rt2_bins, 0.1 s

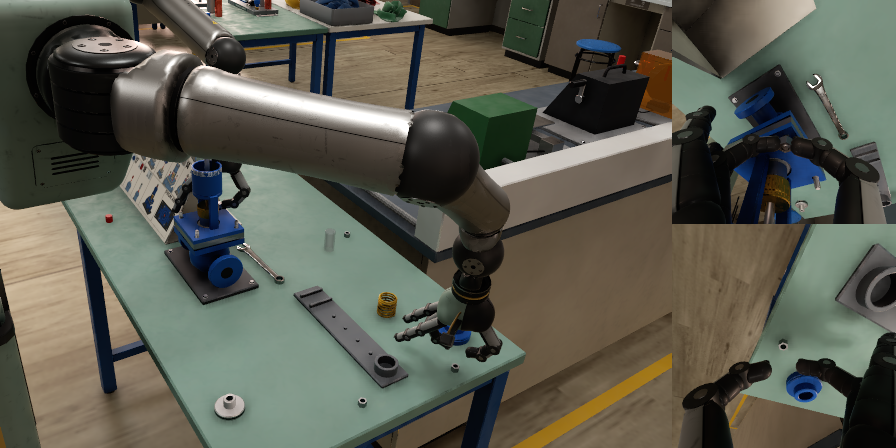R 585 -360 50, 14 10 -98, -51 86 1, 24, tips 0 -22 129, 23 101 130, 0 20 131, -23 103 129. L 379 174 122, -11 -9 -99, 82 -58 -4, 9, tips 0 16 128, 23 -82 143, 0 -11 130, -23 -82 143. Base. Camera -104 -906 778, 51 70 -50, 83 -56 7

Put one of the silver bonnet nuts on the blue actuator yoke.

0 128 128 128 128 128 128 206 128 128 128 128 128 128 128 128 128 128 128 128 129 128 128 128 128 128 244 128 129 129 128 128 128 128 125 130 128 128 128 128 128 128
